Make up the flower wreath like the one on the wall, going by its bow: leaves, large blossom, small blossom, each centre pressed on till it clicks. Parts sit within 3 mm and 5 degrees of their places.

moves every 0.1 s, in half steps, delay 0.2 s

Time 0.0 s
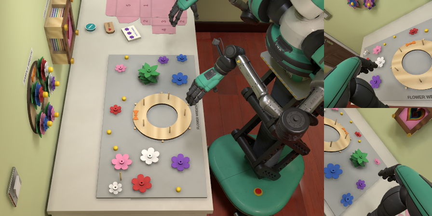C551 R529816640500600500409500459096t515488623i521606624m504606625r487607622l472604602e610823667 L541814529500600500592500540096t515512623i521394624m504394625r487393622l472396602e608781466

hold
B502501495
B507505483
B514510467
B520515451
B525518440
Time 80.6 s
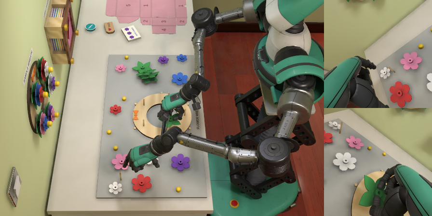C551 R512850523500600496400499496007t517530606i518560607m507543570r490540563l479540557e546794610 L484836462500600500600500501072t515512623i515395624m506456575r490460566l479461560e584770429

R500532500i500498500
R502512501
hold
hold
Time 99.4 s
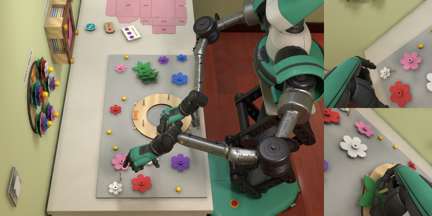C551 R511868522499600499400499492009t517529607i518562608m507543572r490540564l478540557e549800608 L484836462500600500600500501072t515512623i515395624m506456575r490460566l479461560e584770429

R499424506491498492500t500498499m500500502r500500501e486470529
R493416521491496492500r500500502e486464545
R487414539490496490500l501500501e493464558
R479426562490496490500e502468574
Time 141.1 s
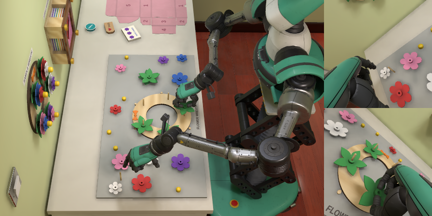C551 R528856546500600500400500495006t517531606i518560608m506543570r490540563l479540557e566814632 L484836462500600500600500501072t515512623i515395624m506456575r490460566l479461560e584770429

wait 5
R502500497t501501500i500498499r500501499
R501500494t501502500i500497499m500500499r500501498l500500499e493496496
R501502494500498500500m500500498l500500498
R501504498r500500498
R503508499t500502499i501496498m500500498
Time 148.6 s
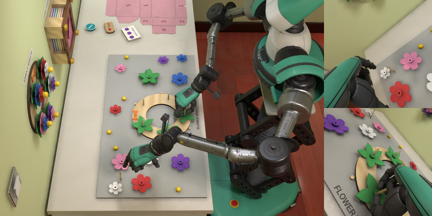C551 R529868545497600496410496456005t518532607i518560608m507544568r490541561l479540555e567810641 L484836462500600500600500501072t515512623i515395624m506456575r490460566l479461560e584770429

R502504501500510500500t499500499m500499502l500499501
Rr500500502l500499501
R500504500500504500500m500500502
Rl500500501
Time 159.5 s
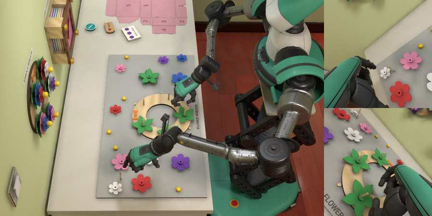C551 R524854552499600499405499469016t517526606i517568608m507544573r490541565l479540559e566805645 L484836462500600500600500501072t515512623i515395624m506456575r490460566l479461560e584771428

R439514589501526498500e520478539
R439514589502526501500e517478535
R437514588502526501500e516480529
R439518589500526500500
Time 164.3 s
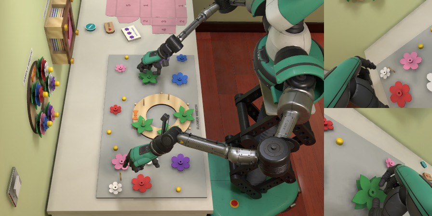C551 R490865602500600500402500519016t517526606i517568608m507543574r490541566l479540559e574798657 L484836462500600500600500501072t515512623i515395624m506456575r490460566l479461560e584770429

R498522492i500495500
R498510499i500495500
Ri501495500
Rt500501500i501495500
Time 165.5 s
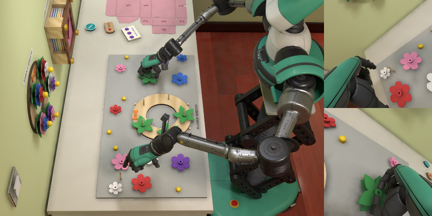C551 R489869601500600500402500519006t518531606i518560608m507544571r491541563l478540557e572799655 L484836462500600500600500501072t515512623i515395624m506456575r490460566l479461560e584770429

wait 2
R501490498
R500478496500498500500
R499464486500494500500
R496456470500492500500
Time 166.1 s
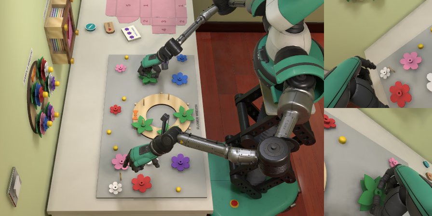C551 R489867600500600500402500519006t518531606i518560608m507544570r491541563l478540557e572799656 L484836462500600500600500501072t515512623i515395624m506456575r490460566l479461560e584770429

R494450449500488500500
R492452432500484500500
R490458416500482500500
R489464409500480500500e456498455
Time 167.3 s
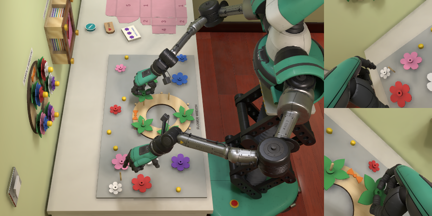C551 R484855560500600500401500487006t518532606i518560608m507544570r491541563l478540557e556801634 L484836462500600500600500501072t515512623i515395624m506456575r490460566l479461560e584770429

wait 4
R499498502
hold
hold
hold
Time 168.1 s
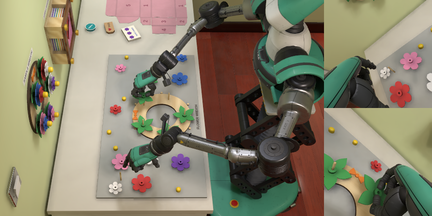C551 R484856560500600500401500487006t518532606i518560608m507544570r491541563l478540557e556801634 L484836462500600500600500501072t515512623i515395624m506456575r490460566l479461560e584770429

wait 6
R502502501500504500500t501501499i501497499r499500499
R503504499500508500500m500500499l501500499
R503506499t501502499i501496499m500500498r500501498l501501498
R500506500t500502499r500501498
R500506500m500500498
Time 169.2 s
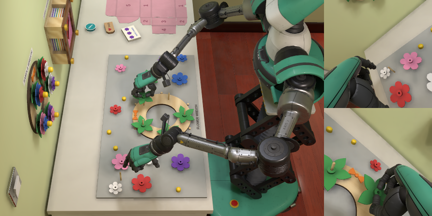C551 R484857560500600500400500491005t519532606i519559608m507544569r490541562l479540556e556802634 L484836462500600500600500501072t515512623i515395624m506456575r490460566l479461560e584770429

R500508500l500500499
R502510501
R502510501
hold
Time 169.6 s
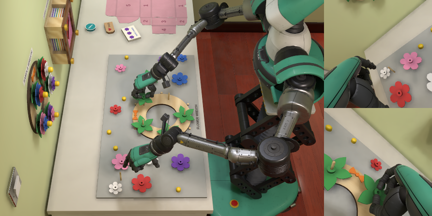C551 R484859560500600500400500491005t519532606i519559608m507544567r490541560l479540554e557802633 L484836462500600500600500501072t515512623i515395624m506456575r490460566l479461560e584770429

hold
hold
hold
hold
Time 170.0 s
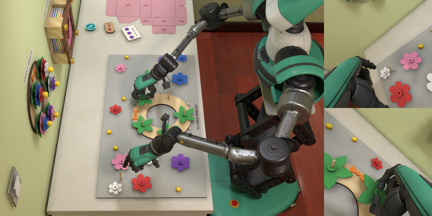C551 R484860560500600500400500491005t519532606i519559608m507544567r490541560l479540554e557803633 L484836462500600500600500501072t515512623i515395624m506456575r490460566l479461560e584770429

hold
hold
R500500500
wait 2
R500508500t499501499
R500518500t499500500i500497499m500500501l500500501
R500526500i500498499m500500502r500500501
R500530500r500500502l500499502e500504496
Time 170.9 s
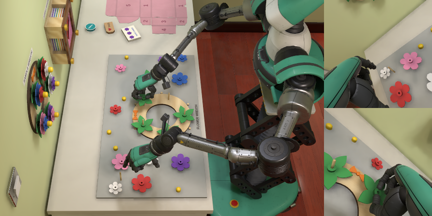C551 R484861560500600500400500490005t518532606i519559608m507544567r490541560l479540554e557803633 L484836462500600500600500501072t515512623i515395624m506456575r490460566l479461560e584770429

R500530500500498500500m500500502r500499502
R499524502t500500499m500500502
R498518499r500500501l501500501
R498510499r500500501
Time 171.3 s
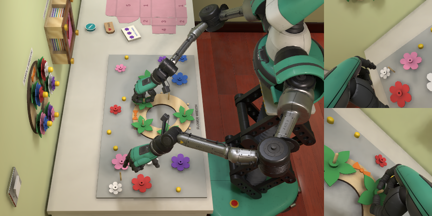C551 R484867560500600500401500490005t518532607i518559609m507544570r490541562l478539556e557804632 L484836462500600500600500501072t515512623i515395624m506456575r490460566l479461560e584770429

R498504499m500500501
Rl500500501
hold
R500500500
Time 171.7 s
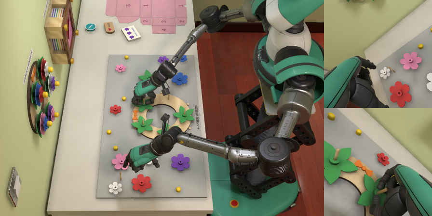C551 R484869560500600500401500490006t518531607i518559608m507543571r490541563l479540557e557805631 L484836462500600500600500501072t515512623i515395624m506456575r490460566l479461560e584770429

Rr500500501
hold
hold
hold
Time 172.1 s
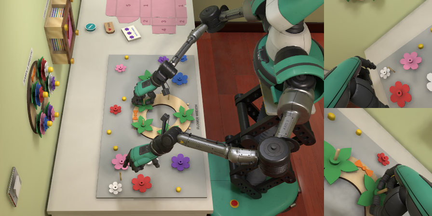C551 R484869560500600500401500490006t518531607i518560608m507543571r490541564l478539558e558805631 L484836462500600500600500501072t515512623i515395624m506456575r490460566l479461560e584770429

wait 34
Ri500499499
R500502500t500501500i500499500
Rt500499500i500501500
R500498500t500498500i500501500
R500482500t500497501i500502500
R499460502t500497501i500503500
R500440504t499495500i499507500m500500501
R504432514i499507499m500500502r500500501l500500501
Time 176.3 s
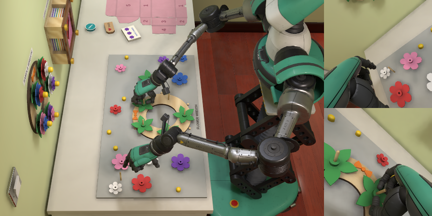C551 R483865560500600500401500490010t518528607i518562609m507543571r490541564l478539558e557804632 L483836462500600500600500501072t515512623i515395624m506456575r490460566l479461560e584770429

R508454548502502501500t499498499
R511486582501506498500r500500502e525482562
R511510600501510498500m499500501l501500501e535484568
R510520602500510500500e540488564
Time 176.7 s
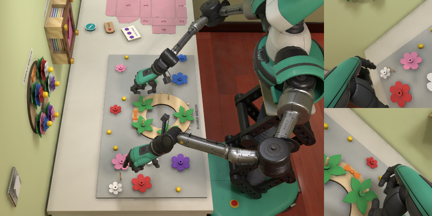C551 R485856569500600500400500492017t517525607i517568608m507543573r490541565l478539559e560800641 L484836462500600500600500501072t515512623i515395624m506456575r490460566l479461560e584770429

R513528599500510500500e543490558
R513530595500510500500
R510530584500508500500
R507528570500506500500
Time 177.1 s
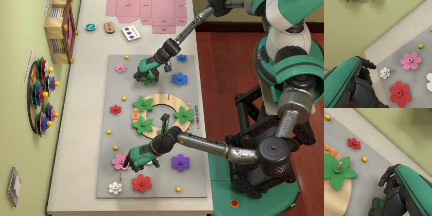C551 R488862590500600500400500499017t517525607i517569608m506543574r490541566l479539559e569798654 L484836462500600500600500501072t515512623i515395624m506456575r490460566l479461560e584770429

R506524551500506500500
R505520532
R502510517
R502504505
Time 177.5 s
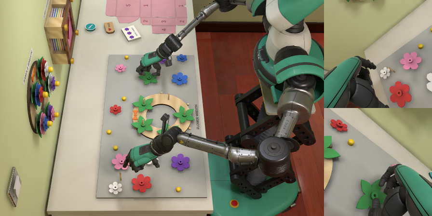C551 R489867602500600500400500503017t517525607i517569608m506543574r490541566l479539559e574797659 L484836462500600500600500501072t515512623i515395624m506456575r490460566l479461560e584770429

hold
hold
hold
hold
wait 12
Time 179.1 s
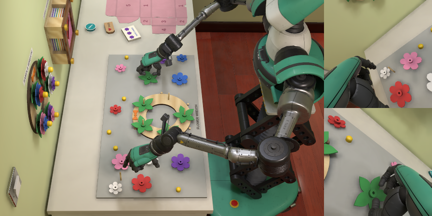C551 R490867603500600500400500503017t517525607i517569608m506543574r490541566l479539559e575797659 L484836462500600500600500501072t515512623i515395624m506456575r490460566l479461560e584770429

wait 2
R497514496500502500500t500505500i500495500 L500506500t500495502i500511502
R497526494 L500514500500498500500t500490501i500516500
R498524495 L500518500t500489501i500516497
R498512499i501495500 L501516498t500489500i500512490
Rt501501500i501495500 L501520498500498500500t500490496i501512484
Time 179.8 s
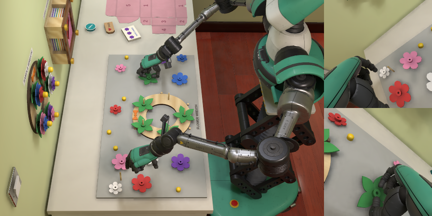C551 R489871602500600500400500504010t517529607i517565608m506543574r490541566l479539559e574799657 L484839462500600500600500502055t515503624i515410624m506456575r490460566l479461560e584771429

Rt500497500 L500524500500496500500t500489489i501511486
Ri500495500 L500528500500496500500t500487483i501510492
Rt500500499i500499500 L500528500500496500500t500490486i501509498
Rt500502499i500499499m500500499r500500498l500500499 L500532500500494500500t501489492i501505500
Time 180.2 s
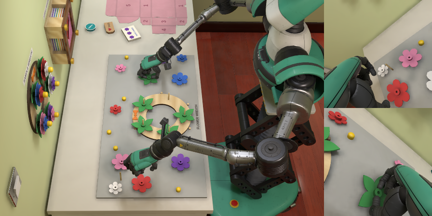C551 R489872602500600500400500504009t517528606i518560608m506543574r490541566l479539559e574799657 L484844462500600500600500504033t516489615i516425608m506456575r490460566l479461560e583773429

Rm500500498r500500497l500500498 L501532498500494500500t501490497i500504500
Rt500502500 L499534497499494502500t500499499i500503499m500500499r500500499l500500499
Rm500500498r500500498l500500498 L498536499499494502500m500500498r500500498l500499498
Ri500499500 L500534500500494500500t500500499i500501500m500501500r500499500l500499500
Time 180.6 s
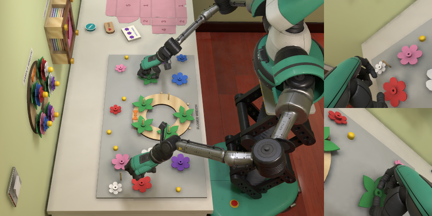C551 R489872602500600500400500504007t517530606i518560607m506543572r490541564l479539558e574799657 L483851462500600500600500509019t516478607i517431608m506456574r490460566l479461560e581775430

L501532498t501497500m500500501r500500501l500500501
Rm500500499 L500528500500496500500t501496500m500500501
R500498500 L500526500502496501500t501500500e490504506
R500490500 L498524499499496502500t500499500i500501500m500500498r500500499l500500499
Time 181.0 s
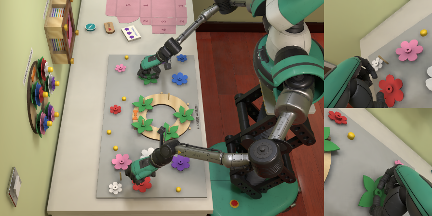C551 R489872602500600500400500504007t517530606i518560608m506543571r490540563l479539557e574799657 L483858462500600500599500512018t517477607i517432608m506457574r490460566l479461560e580778432

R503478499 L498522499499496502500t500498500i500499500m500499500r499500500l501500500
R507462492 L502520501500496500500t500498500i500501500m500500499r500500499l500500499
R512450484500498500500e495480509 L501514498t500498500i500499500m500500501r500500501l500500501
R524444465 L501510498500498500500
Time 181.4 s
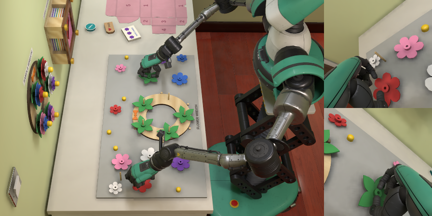C551 R490867601500600500400500504007t517530606i518560608m506543570r490540563l479539557e574798658 L483863462500600500599500515017t517476606i517432608m506456574r490460566l479461559e578779433

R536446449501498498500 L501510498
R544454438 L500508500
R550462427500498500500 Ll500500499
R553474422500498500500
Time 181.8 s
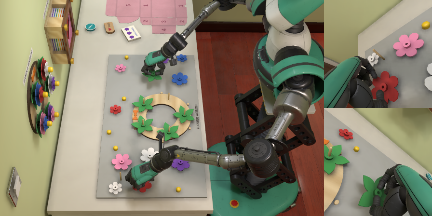C551 R496856591500600500400500503007t517530606i518560608m506543570r490540563l479539557e573796658 L483865461500600500599500516016t517475607i517431608m506456574r490460567l478461560e578780434

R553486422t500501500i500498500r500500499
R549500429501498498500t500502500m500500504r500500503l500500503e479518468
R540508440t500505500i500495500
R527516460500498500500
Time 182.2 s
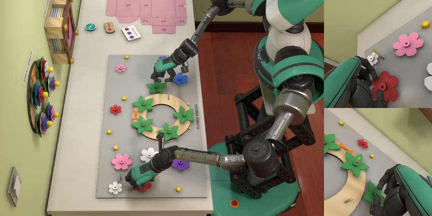C551 R507853575500600501400500502005t517531606i518558608m506543571r490540563l479539557e569800652 L483865461500600500599500516016t517474606i517431608m506456574r490460567l478461559e578780434

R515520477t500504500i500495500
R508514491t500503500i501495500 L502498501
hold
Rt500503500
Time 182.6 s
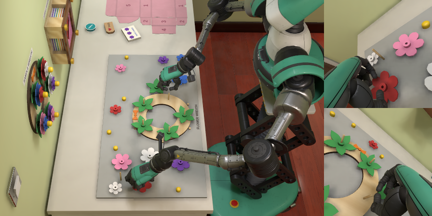C551 R511856569500600501400500501000t517536606i519553608m506543574r490540566l478539560e567803648 L483865461500600500599500516016t517474606i517431608m506456574r490460567l478461559e578780434

Rt500503500
R497498505500502500500t500497500i499509500
R489496515500504500500t500490500i498514499
R482498529500510500500t500487501i498516499
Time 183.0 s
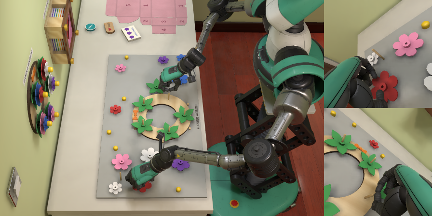C551 R511856569500600501400500501000t517538606i519553608m506543574r490540566l478539560e568803648 L483865461500600500599500516016t517474606i517431608m506456574r490460567l478461559e578780434

R476504539500516500500
R469514547500524500500t500495500i499505500
R466522552500528500500
R466526552500528500500
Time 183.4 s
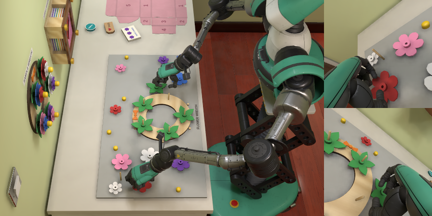C551 R506857577500600501401500513015t517526607i517568607m506543574r490540566l478539560e569802650 L483865461500600500599500516016t517474606i517431608m506456574r490460567l478461559e578780434

R470524545499524502500
R478522536499520502500
R486520524500516500500
R492514514500510500500
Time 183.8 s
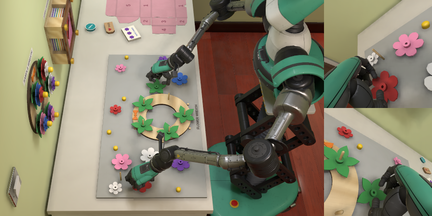C551 R500863587500600500405500530016t517525606i517568607m506543574r490540566l478539560e570803651 L483865461500600500599500516016t517474606i517431608m506456574r490460567l478461559e578780434

R497506505
hold
hold
hold
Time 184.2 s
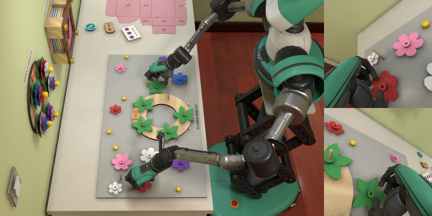C551 R499865588500600500406500535016t517525606i517568607m506543574r490540566l478539560e570804650 L483865461500600500599500516016t517474606i517431608m506456574r490460567l478461559e578780434

hold
R499500497
hold
hold
R500498500
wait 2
R498498499
R495500497500496500500
R495508497e494496499
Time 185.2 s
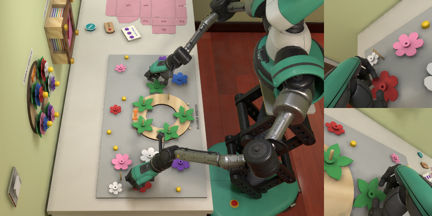C551 R499865588500600500406500535016t517525606i517568607m506543574r490540566l478539560e570804650 L483865461500600500599500516016t517474606i517431608m506456574r490460567l478461559e578780434

R499518497500496500500
R501514498
hold
R500500500
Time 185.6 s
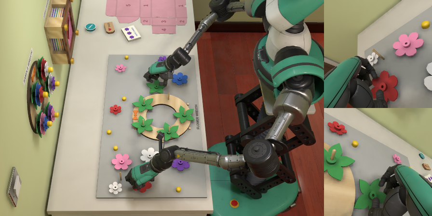C551 R498867588500600500405500532016t517525606i517568607m506543574r490540566l478539560e570804650 L483865461500600500599500516016t517474606i517431608m506456574r490460567l478461559e578780433

hold
R500502500t500502500i500498500
R500512500t500505500i500495501 L500492500
R500526500501498498500 L500486500
R502524501i501495500 L500494500
